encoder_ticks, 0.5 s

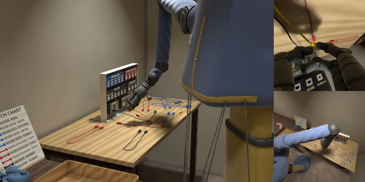R joints 1 105 -87 114 36 -7 35, 328 -752 933, 64 1 -77, 48 78 41, 0, tips 0 -28 167, 15 -1 170, -15 -25 119. Torso joints 915. Base. Camera 657 1392 1573, -17 -96 -23, -98 18 0
2059,3248,1060,3343,2456,1970,2441,0,0,-28,167,15,-1,170,-15,-25,119,915,0,0,2048

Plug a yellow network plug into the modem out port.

2078,3269,1030,3335,2453,1783,2657,0,0,-19,164,15,-21,156,-15,-25,119,915,0,0,2048
